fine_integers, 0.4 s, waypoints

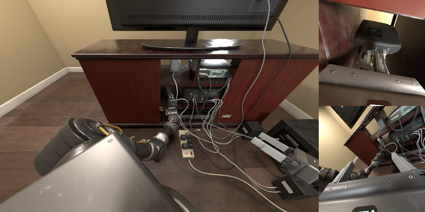R 493 -47 488, 25 97 -7, 87 -25 -43, 110. L 708 522 252, 70 72 -3, 7 -3 100, 11. Head 45 41. Camera 110 59 812, 53 53 -66, 70 -71 0
49316,-4749,48845,-15840,-7378,-10300,11000,70795,52161,25191,8074,17917,17936,1139,7798,7216

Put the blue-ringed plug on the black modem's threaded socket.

49315,-4759,48849,-15839,-7379,-10302,11000,71099,53013,25232,8189,17995,17977,39,7821,7209
